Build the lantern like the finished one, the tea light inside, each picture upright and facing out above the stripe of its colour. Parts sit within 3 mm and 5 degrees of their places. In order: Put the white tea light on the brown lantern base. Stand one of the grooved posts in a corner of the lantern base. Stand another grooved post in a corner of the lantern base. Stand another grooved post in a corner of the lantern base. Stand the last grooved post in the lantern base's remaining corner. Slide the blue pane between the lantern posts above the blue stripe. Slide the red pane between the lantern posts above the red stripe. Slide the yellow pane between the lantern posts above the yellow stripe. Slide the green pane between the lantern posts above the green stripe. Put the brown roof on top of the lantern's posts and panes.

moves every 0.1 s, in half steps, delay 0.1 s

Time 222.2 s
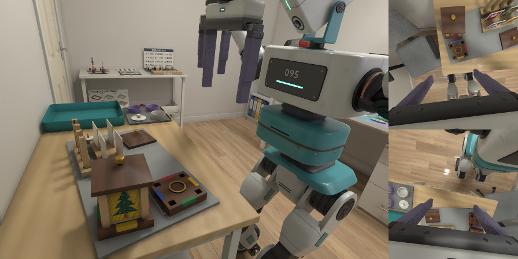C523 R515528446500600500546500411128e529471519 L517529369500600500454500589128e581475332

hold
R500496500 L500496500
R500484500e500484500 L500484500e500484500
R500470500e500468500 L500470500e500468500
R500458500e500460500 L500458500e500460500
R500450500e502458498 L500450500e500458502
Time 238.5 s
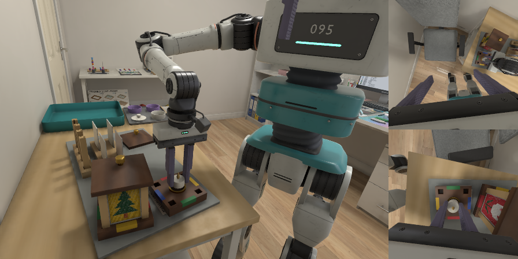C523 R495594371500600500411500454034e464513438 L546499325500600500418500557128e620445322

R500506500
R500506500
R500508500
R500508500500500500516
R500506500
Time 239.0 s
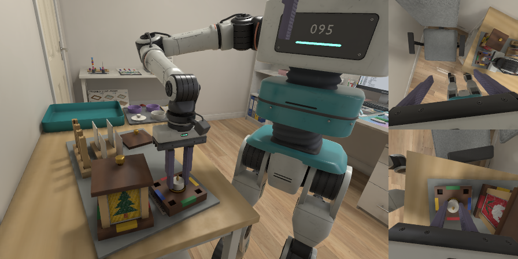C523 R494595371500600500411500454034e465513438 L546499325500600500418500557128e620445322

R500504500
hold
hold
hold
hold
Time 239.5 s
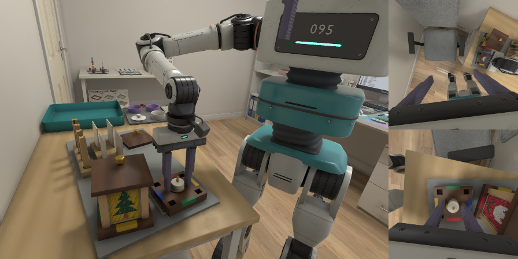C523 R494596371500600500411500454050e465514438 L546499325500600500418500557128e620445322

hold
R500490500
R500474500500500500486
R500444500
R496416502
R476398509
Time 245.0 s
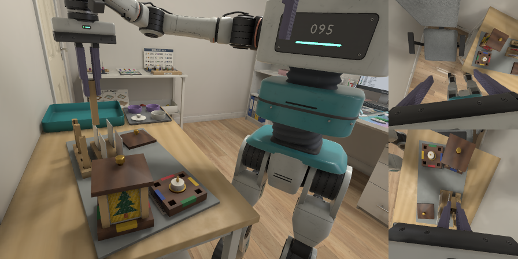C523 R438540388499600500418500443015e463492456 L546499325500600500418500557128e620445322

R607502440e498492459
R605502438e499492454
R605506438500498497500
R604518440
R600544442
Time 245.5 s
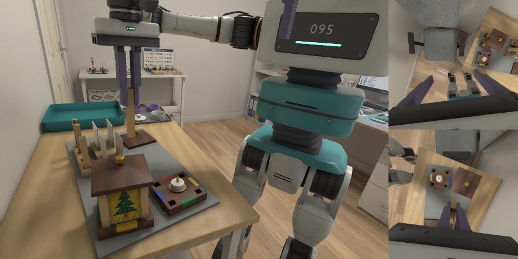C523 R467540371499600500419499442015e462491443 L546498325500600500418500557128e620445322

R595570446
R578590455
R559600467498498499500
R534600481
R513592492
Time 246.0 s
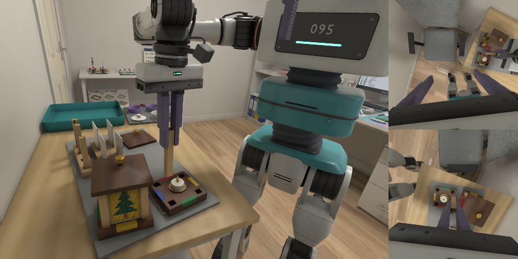C523 R489557358500600501419500441015e465500427 L546499325500600500418500557128e620445322

R501564498
R499534502
R499512502
hold
R498500499
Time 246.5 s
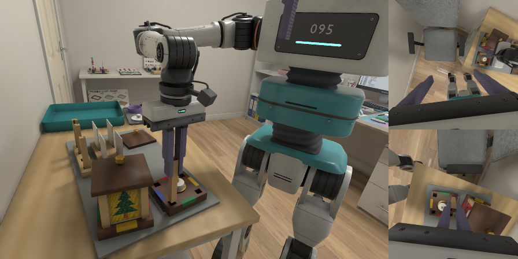C523 R492575357500600500419500441015e465506427 L546499325500600500418500557128e620445322

hold
hold
R500504500
R501508498502500501500
R501510498
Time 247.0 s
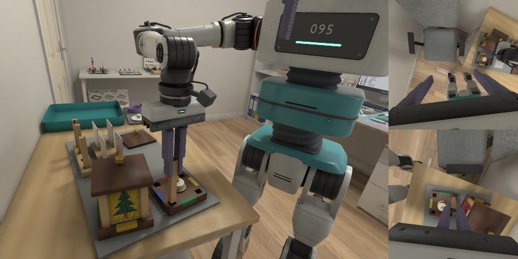C523 R492576356500600500419500441015e466506427 L546499325500600500418500557128e620445322

R500510500
R500512500
R500512500
R500512500
R498510499
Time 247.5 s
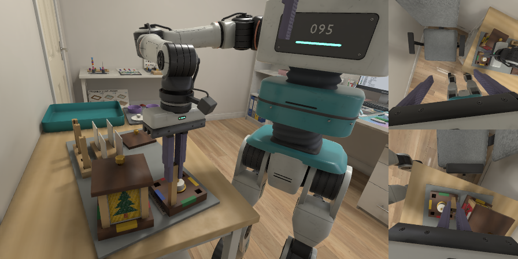C523 R492579356500600501419500441015e466508426 L546499325500600500418500557128e620445322

R497510500
R500510500500500500517
R500508500
R500504500
R500502500
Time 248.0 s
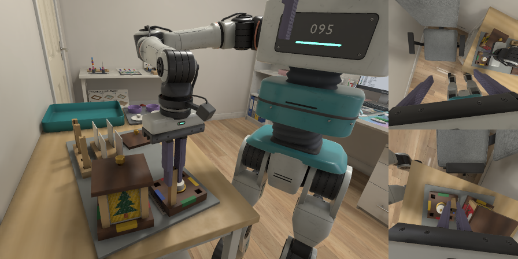C523 R492582356500600501419500441025e466509426 L546499325500600500418500557128e620445322

hold
hold
hold
hold
hold
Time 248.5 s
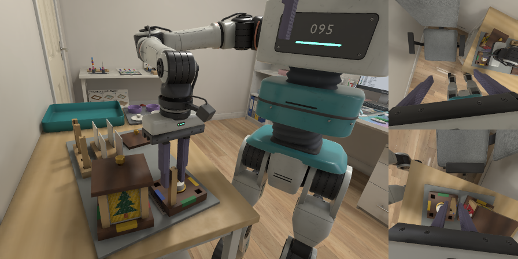C523 R492582356500600501419500441032e466509426 L546499325500600500418500557128e620445322

hold
hold
R500488500
R500470500500500500504
R499442502e494470505
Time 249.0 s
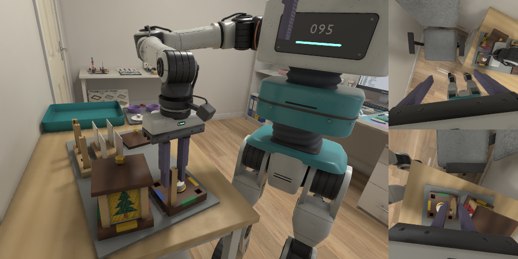C523 R492581356500600501419500441032e466509426 L546499325500600500418500557128e620445322

R492422504e492460507
R470430513
R447454525500500500500
R419478539500502500500
R400496551
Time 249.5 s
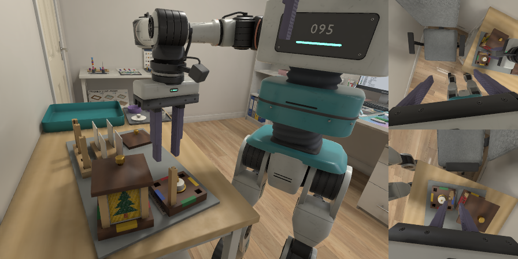C523 R488565358500600500419500441036e464501431 L546499325500600500418500557128e620445322

R394502553500502500500
R392500552
R392500552
R392502552500502500500
R392500552
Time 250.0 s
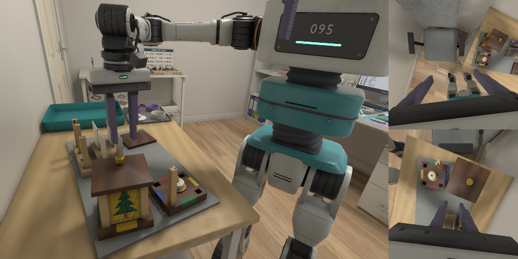C523 R456564373500600500419500442036e462500448 L546499325500600500418500557128e620445322

R393500550
R397506548500502503500
R408514544
R436522530
R465526517
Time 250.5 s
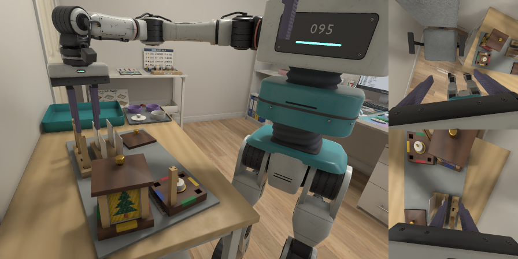C523 R428565387500600500417500444036e462500454 L546499325500600500418500557128e620445322

R486516505
R497504500
hold
R500500500
hold
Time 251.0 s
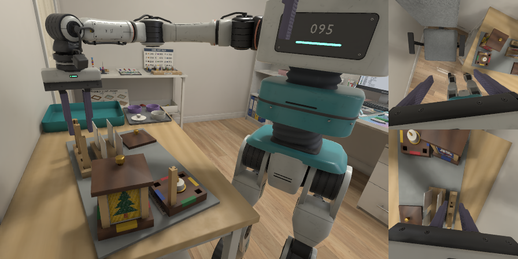C523 R423569390500600500418500443036e463501454 L546499325500600500418500557128e620445322

R500506500
R500512500e498496496
R500526500
R500540500500502500500
R502550501
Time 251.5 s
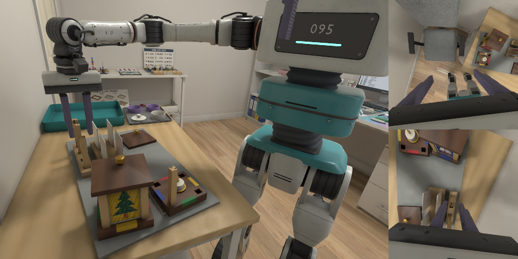C523 R423572390499600500417500444036e463501454 L546499325500600500418500557128e620445322

R500546500
R501530498
R500516500
R500506500
R500502500
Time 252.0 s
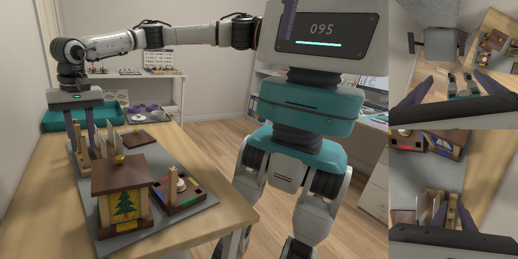C523 R423582390500600500417500444036e463504453 L546499325500600500418500557128e620445322

R500500500500500500464
hold
hold
hold
hold
hold
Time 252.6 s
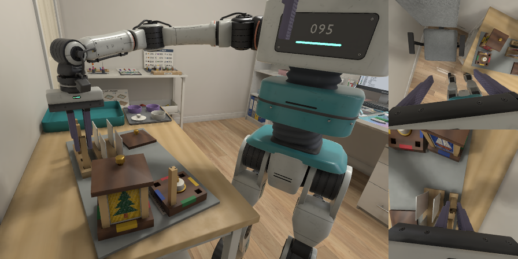C523 R423582390500600500417500444022e463504453 L546499325500600500418500557128e620445322

hold
hold
R500490500
R503472500
R510438497500508500500
R523410492500518500500
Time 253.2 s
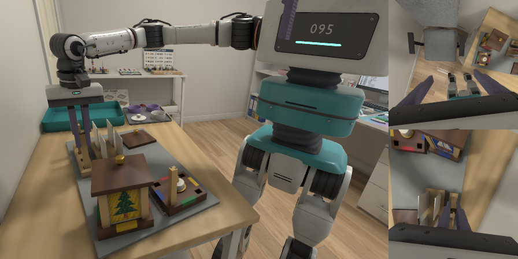C523 R424578390500600500416500445015e463503453 L546499325500600500418500557128e620445322

R551398485500538500500
R575398479501558498500
R592406473501572498500
R601418471500580497500
R607446470500582497500e501480486
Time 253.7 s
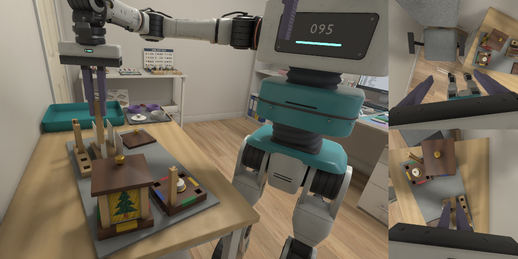C523 R442550384499600500400499492015e463496456 L546499325500600500418500557128e620445322

R611474468501584498500
R612492466501588498500
R611502468500588497500
R595522473500574497500
R573546479500556497500
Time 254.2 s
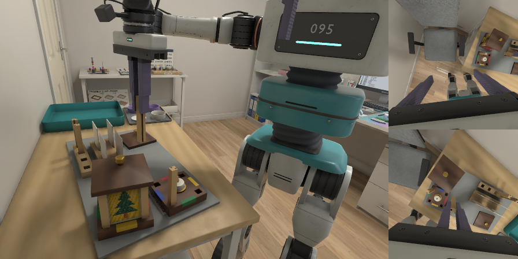C523 R472546375499600500425499567015e462493449 L546499325500600500418500557128e620445322

R542574487500532497500
R514594495498514499500
R503600500
R500592500e502526504
R500566500
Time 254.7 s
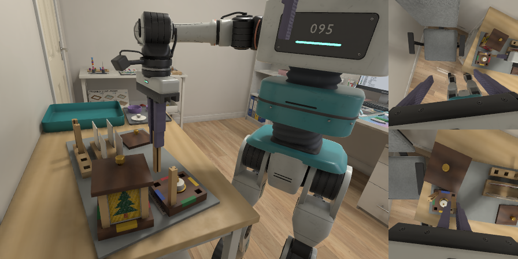C523 R480568373501600500441500581015e462501446 L546499325500600500418500557128e620445322

R500536500
R500514500
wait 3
R500500500
R500502500
R499506502503500500500
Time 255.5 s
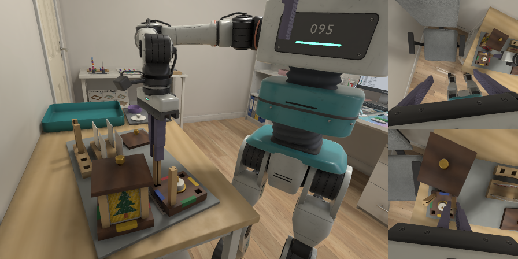C523 R480576373500600500441500581015e462504446 L546499325500600500418500557128e620445322

R500510500
R500512500
R500510500
R500510500
R500512500
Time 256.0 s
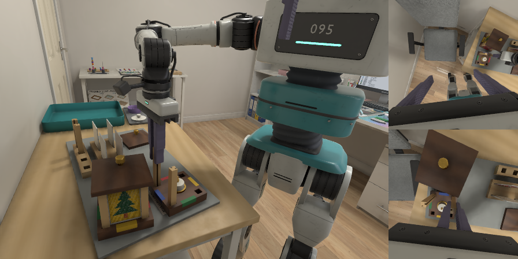C523 R480578373500600501441500581015e463505446 L546499325500600500418500557128e620445322

R500512500
R500512500
R500510500500500500517
R500508500
R500506500
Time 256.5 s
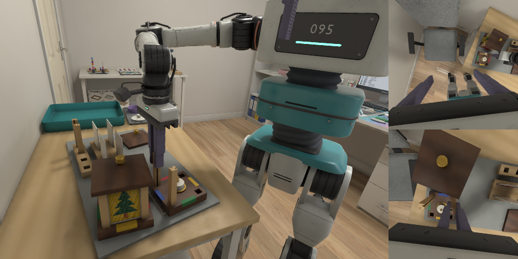C523 R480581373500600501441499581015e463506445 L546499325500600500418500557128e620445322

hold
hold
hold
hold
hold
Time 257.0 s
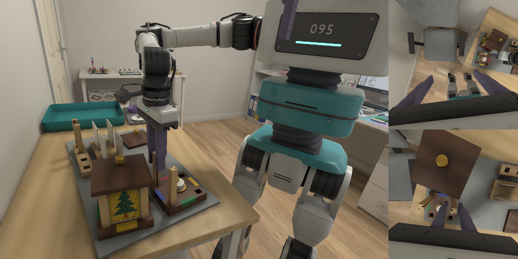C523 R480582373500600501441499581032e463506445 L546499325500600500418500557128e620445322

hold
hold
hold
hold
hold
